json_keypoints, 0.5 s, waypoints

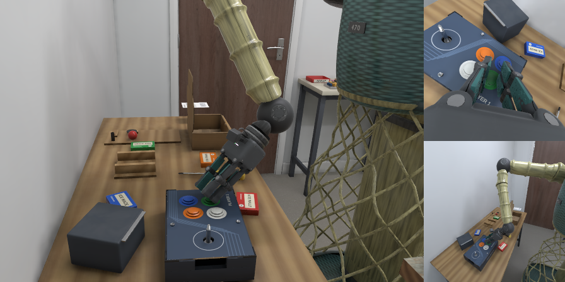R 649 115 95, 72 8 -69, 12 -99 1, 22. Base. Camera 894 747 495, -33 -86 -38, -94 35 3
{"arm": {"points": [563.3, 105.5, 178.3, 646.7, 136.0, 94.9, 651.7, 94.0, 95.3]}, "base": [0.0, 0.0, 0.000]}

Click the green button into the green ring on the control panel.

{"arm": {"points": [565.5, 99.2, 189.0, 648.6, 136.3, 105.9, 654.7, 80.6, 106.1]}, "base": [0.0, 0.0, -0.001]}
